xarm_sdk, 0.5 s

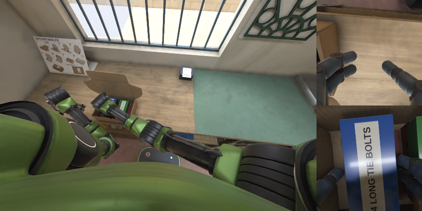R 415 426 62, 32 -1 -95, -3 -100 1, 80, tips 0 -48 145, 12 49 147, -12 49 147. L 353 602 122, 17 -1 -99, 1 100 -1, 39, tips 0 29 146, 12 -27 147, -12 -27 147. Base. Camera 97 12 781, 46 6 -88, 12 -99 0
right.set_servo_cartesian([414.9, 426.3, 61.7, 179.6, -18.9, -1.3])
right.set_gripper_position(541)
right.move_thumb(0.0, -48.3, 145.3)
right.move_index(11.5, 49.5, 147.1)
right.move_middle(-11.5, 48.5, 146.9)
left.set_servo_cartesian([352.9, 601.6, 122.0, -179.4, 9.6, 179.4])
left.set_gripper_position(260)
left.move_thumb(0.0, 28.6, 145.6)
left.move_index(11.5, -27.3, 146.7)
left.move_middle(-11.5, -27.0, 146.7)
base.move(0.0, 0.0, 0.0)

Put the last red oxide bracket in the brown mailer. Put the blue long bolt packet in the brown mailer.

right.set_servo_cartesian([412.6, 426.4, 93.5, 179.6, -18.9, -1.3])
right.set_gripper_position(543)
right.move_thumb(0.0, -49.8, 145.2)
right.move_index(11.5, 47.9, 147.1)
right.move_middle(-11.5, 49.5, 146.8)
left.set_servo_cartesian([352.8, 601.5, 122.1, -179.4, 9.6, 179.4])
left.move_thumb(0.0, 28.1, 145.6)
left.move_index(11.5, -27.1, 146.6)
left.move_middle(-11.5, -27.9, 147.2)
base.move(0.0, 0.1, 0.0)
